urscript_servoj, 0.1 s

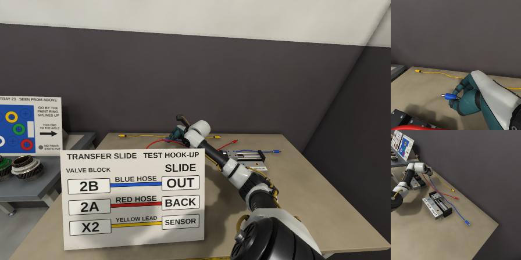R joints 17 53 96 45 -52 68, 581 -480 89, 50 48 -72, 70 -71 1, 3, tips 16 35 124, 16 60 125, 7 45 63, -10 43 56, -22 42 51. Torso joints 300. Base. Head -50 30. Camera 85 -75 560, 53 -66 -54, -76 -65 5
servoj([0.2951, 0.9236, 1.6841, 0.7899, -0.9043, 1.1857])
rq_move(248)
set_thumb([0.016, 0.035, 0.124])
set_index([0.016, 0.060, 0.125])
set_middle([0.007, 0.045, 0.063])
set_ring([-0.010, 0.043, 0.056])
set_little([-0.022, 0.042, 0.051])
set_torso([0.300])
set_base([0.000, 0.000, 0.0000])
set_head([-0.8652, 0.5219])

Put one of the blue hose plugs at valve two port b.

servoj([0.3943, 0.9395, 1.6822, 0.8759, -1.0134, 1.0102])
rq_move(254)
set_thumb([0.018, 0.051, 0.119])
set_index([0.018, 0.044, 0.120])
set_ring([-0.010, 0.044, 0.055])
set_little([-0.021, 0.041, 0.051])
set_base([0.000, 0.000, -0.0002])
set_head([-0.8642, 0.5221])
